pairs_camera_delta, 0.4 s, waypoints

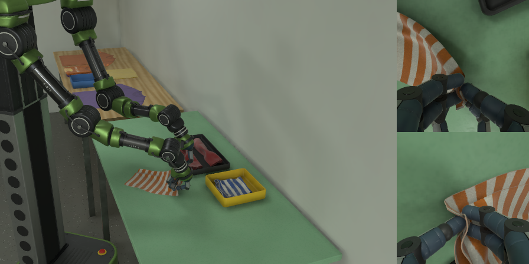R -90 235 1798, -21 61 77, -91 -41 8, 0, tips 0 -5 142, 12 8 145, -12 8 144. L -76 153 1831, -11 95 29, 99 13 -7, 0, tips 0 6 143, 12 -7 145, -12 -7 145. Base. Camera 1014, 3 -90 -43

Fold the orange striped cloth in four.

R: position x=-4 y=-6 z=-3 rotation rx=-0.6 ry=-0.2 rz=-0.8 thumb thumb_x=+0 thumb_y=+10 thumb_z=-5 index index_x=+0 index_y=-10 index_z=-3 middle middle_x=+0 middle_y=-8 middle_z=-3 | L: position x=-2 y=-3 z=+1 thumb thumb_x=+0 thumb_y=-10 thumb_z=-4 index index_x=+0 index_y=+8 index_z=-3 middle middle_x=+0 middle_y=+8 middle_z=-3 | base forward=+0 left=+0 turn_left=+0.0
